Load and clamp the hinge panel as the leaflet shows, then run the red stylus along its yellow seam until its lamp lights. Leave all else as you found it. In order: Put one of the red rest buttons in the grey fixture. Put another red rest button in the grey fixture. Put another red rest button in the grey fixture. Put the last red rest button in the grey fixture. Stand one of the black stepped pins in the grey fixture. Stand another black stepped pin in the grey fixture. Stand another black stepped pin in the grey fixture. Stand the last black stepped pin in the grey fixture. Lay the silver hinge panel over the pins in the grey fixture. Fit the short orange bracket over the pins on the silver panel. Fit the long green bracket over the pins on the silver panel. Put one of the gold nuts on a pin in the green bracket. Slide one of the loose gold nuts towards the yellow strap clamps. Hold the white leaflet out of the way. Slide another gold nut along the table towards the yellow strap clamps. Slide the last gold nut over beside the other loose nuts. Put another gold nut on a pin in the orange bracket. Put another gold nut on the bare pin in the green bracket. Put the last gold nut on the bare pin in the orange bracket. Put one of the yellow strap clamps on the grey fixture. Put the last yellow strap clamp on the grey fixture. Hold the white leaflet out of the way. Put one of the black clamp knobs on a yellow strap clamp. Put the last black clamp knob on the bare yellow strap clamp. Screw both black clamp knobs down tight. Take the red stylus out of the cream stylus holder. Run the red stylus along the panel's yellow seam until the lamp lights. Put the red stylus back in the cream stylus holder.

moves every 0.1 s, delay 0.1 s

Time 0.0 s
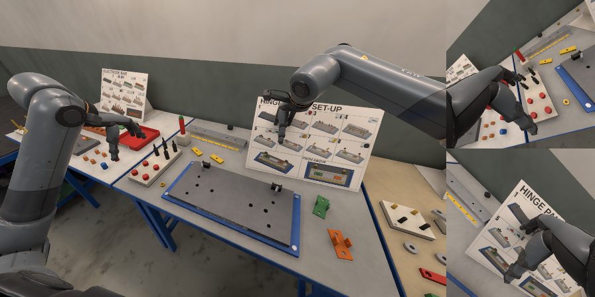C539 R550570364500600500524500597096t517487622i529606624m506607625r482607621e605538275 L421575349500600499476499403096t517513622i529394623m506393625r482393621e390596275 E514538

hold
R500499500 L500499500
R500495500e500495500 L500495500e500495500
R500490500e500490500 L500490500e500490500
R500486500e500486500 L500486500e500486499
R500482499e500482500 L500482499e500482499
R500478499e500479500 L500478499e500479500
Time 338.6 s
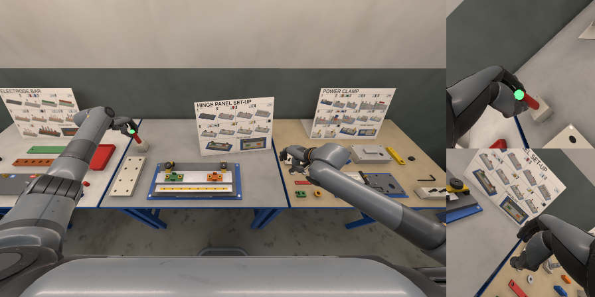C552 R570642339500600500475500597046t516515623i526578625m506578625r487540567e621582237 L378648390505600502482503402012t517470624i525437625m506446625r486457556e398589283 E500552

Lt500501500i500499500m500498500
Lt500501500i500498500m500497500
Lt500502500i500498500m500497500
Lt500505500i500495500m500492500r500501502
Lt500510500i501490500m500484500r500501505
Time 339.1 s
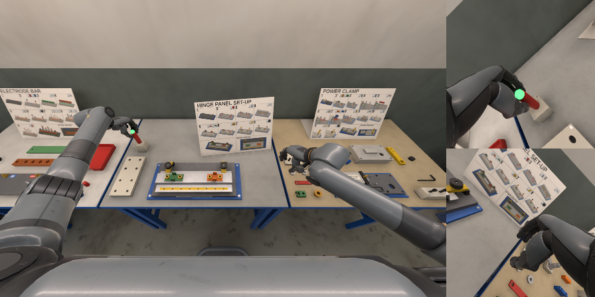C552 R570642339500600500475500597046t516515623i526578625m506578625r487540567e621582237 L378648390505600502482503402018t517473624i525433625m506443625r486457556e398589283 E500552

L500500500t500513500i501486500m500480500r500501505
Lt500511500m500483500r500501505
Lt500506500i500495500r500501505
Lr500501505
hold
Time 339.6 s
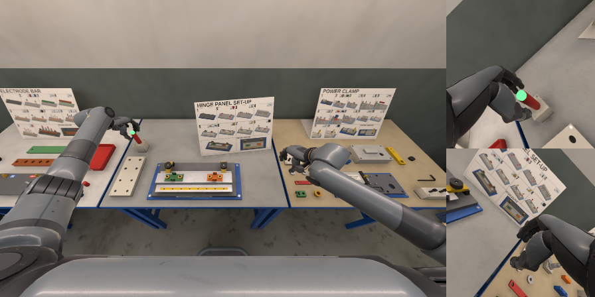C552 R570642339500600500475500597046t516515623i526578625m506578625r487540567e621582237 L378648390505600502482503402050t516486624i527419625m506421625r487459564e398589283 E500552

hold
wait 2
L500489500
L500477500
L500465499
L499457497500501500500
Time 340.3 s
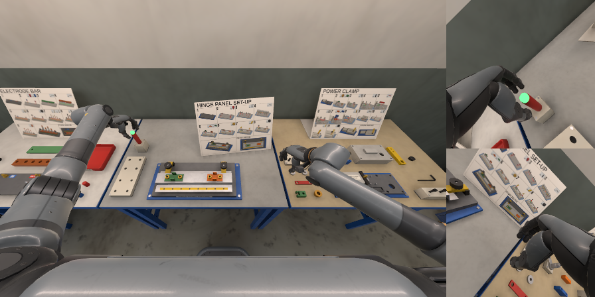C552 R571642339500600500475500597046t516515623i526578625m506578625r487540567e621582237 L378643390505600502482503402050t516487624i527420625m506420625r487459566e396588282 E500552

L495453491500503500500
L491456482500506500500
L485471469500511501500
L479486458500516502500
L476497451499518502500e479493467
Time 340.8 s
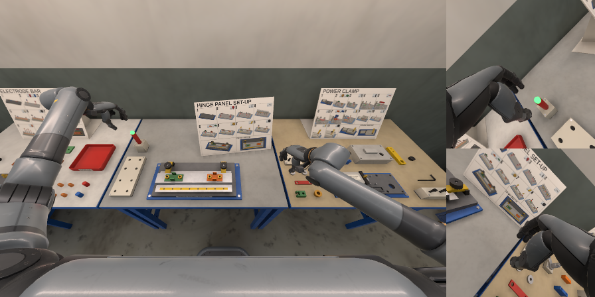C552 R570643339500600500475500597046t516515623i526578625m506578625r487540567e621582237 L374622382503600502473503404050t516487624i527420625m506420625r487459566e388584274 E500552

L475501451499518501500
L477512455499518501500
L482524462499516501500
L488538475499510501500
L493544488
